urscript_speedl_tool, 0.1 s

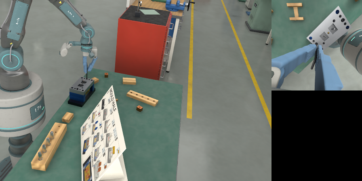R -219 770 1399, 0 100 -2, -97 -1 -25, 4. Base. Camera 924, 6 53 84, 99 -11 0

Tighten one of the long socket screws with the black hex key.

speedl(in_tool([0.001, 0.003, 0.011, 0.03, 0.01, 0.01]), a=5)
rq_move(255)
set_base([0.000, 0.000, 0.00])
